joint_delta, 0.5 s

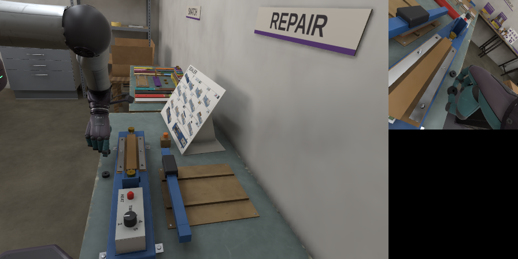R joints 10 91 53 102 84 -91 4, 397 110 42, 0 0 -100, 0 -100 0, 9, tips 17 29 107, 18 62 108, 7 44 63, -10 41 56, -22 41 51. Torso joints 843. Base. Camera 497 -621 511, 25 86 -45, 97 -24 8

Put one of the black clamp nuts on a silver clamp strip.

R516438532549526478467491t500506497i501492496m500501499r500502499l500501499 B500500500
